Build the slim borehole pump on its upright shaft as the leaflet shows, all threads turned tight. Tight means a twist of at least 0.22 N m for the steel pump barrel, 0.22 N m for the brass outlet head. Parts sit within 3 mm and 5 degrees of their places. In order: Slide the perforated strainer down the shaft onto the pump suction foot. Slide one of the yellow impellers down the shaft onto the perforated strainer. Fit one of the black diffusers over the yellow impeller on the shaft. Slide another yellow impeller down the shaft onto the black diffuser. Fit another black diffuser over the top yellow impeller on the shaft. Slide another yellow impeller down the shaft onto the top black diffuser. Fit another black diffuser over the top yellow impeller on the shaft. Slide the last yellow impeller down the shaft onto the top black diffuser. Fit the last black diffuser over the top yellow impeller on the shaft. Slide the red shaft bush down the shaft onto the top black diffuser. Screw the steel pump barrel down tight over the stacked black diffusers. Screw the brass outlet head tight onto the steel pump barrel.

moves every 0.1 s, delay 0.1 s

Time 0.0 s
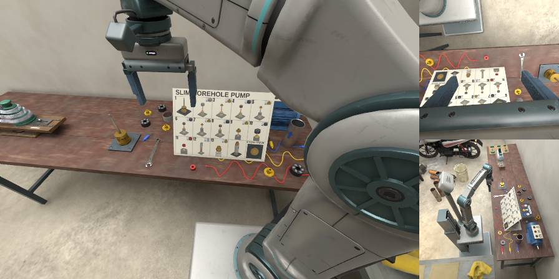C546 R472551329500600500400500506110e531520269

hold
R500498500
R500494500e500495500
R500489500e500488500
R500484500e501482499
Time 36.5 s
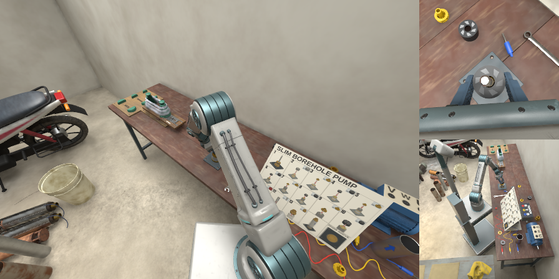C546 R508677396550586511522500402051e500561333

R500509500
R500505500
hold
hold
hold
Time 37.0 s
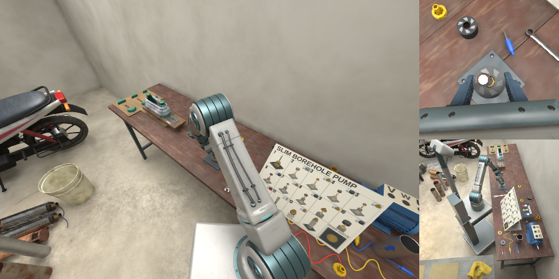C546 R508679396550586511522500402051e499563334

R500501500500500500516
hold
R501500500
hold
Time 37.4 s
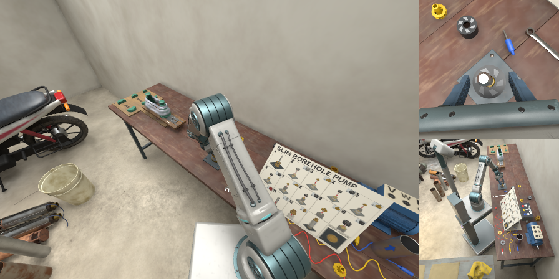C546 R508680396550586511522500402067e499563334

R499497499
R493487498
R487476497
R487465497
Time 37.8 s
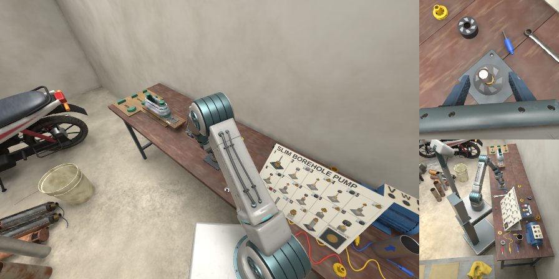C546 R507676395550586511522500402067e499562333

R494462498
R517474506
R541490514
R552500525
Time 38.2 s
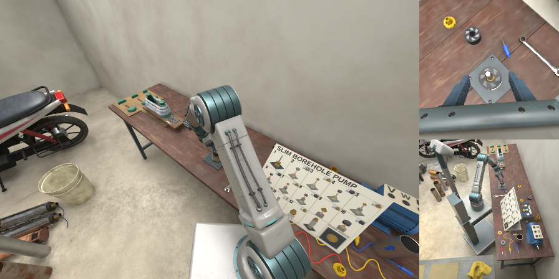C546 R509664397550586511522500402067e502554329

R549502533500501500500
R543507539
R539513542500501500471
R537517543500501500500
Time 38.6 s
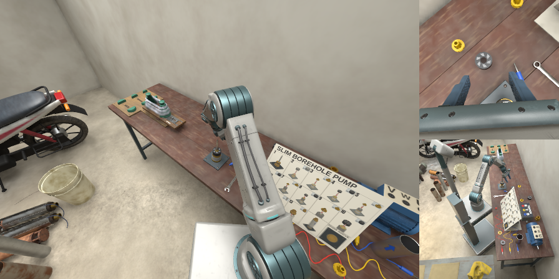C546 R528666410550586510521500402067e511558336

R536519542501502500500
R536518542
R535517542501501500500
R532516537
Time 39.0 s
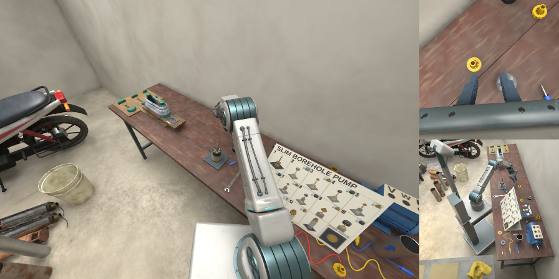C546 R543673428551586509518500402038e520573347

R525517530500500500500
R515517519
R506518509
R501512502501500500500
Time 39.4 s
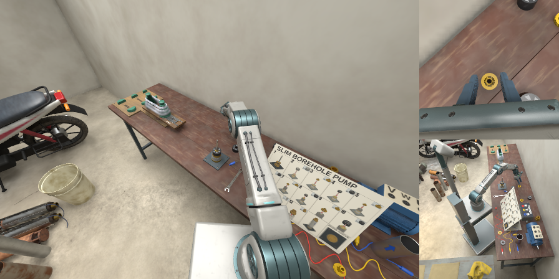C546 R552681438551586509518499402038e527589354

hold
hold
hold
R500511500
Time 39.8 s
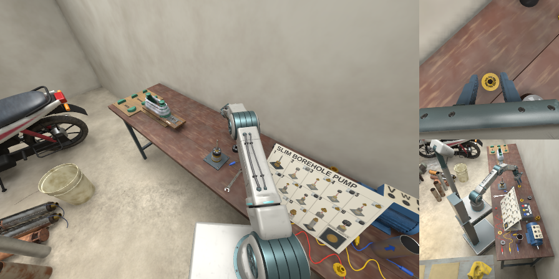C546 R553683438551586509518500402038e527591355

R500522500
R500527500
R500521500
R500514500
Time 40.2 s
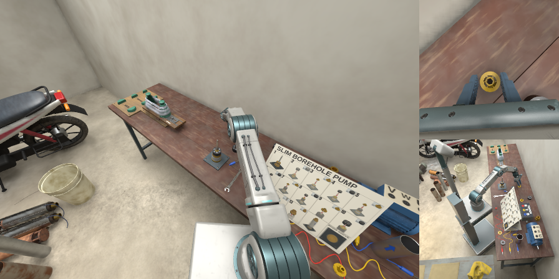C546 R553691438551586509517500402038e527596356

R500509500
hold
hold
hold
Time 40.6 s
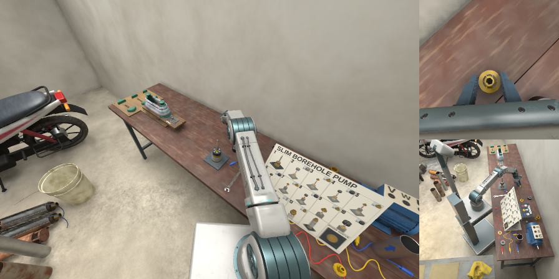C546 R553694438551586509518500402038e527599357

R500500500500500500462
hold
hold
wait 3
R500487500
